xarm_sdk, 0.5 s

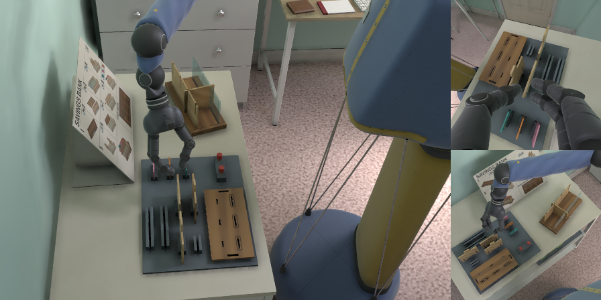R 641 278 968, -31 38 -87, 86 49 -9, 17, tips 0 -20 177, 15 19 178, -15 19 178. Camera 465 1281 2110, 3 -69 -73, -99 -10 6
arm.set_servo_cartesian([641.3, 278.4, 967.6, -174.1, -28.9, 116.9])
arm.set_gripper_position(94)
arm.move_thumb(0.0, -20.2, 176.6)
arm.move_index(15.2, 19.2, 177.6)
arm.move_middle(-15.2, 19.0, 177.8)

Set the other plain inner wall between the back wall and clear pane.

arm.set_servo_cartesian([629.4, 320.4, 944.8, -161.7, -26.0, 102.9])
arm.set_gripper_position(93)
arm.move_thumb(0.0, -19.7, 176.5)
arm.move_index(15.2, 19.4, 177.5)
arm.move_middle(-15.2, 19.1, 177.8)
